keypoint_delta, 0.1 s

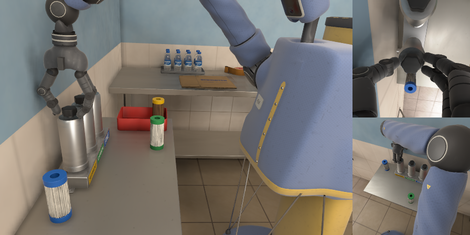R -293 278 698, -5 100 0, 99 5 9, 46, tips 0 -35 176, 15 33 178, -15 33 178. Base. Camera 511, 2 39 92, 100 -5 0

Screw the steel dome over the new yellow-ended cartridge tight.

R500499500509500471491500527t500500500i500500500m500500500 B500500500
